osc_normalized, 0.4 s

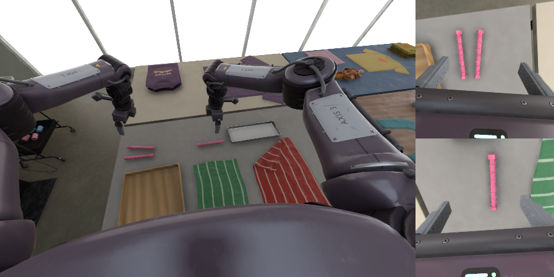R 599 -113 978, 0 0 -100, -100 -3 0, 110. L 615 321 1025, 6 33 -94, 98 -18 0, 110. Base. Head -8 56. Camera 129 -9 1544, 55 -8 -83, -14 -99 0

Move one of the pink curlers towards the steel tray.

[-0.001, 0.001, -0.167, 0.000, 0.000, 0.000, -1.00, -0.005, -0.003, -0.161, 0.000, 0.000, 0.000, -1.00, 0.000, 0.000, 0.000, 0.000, 0.000]
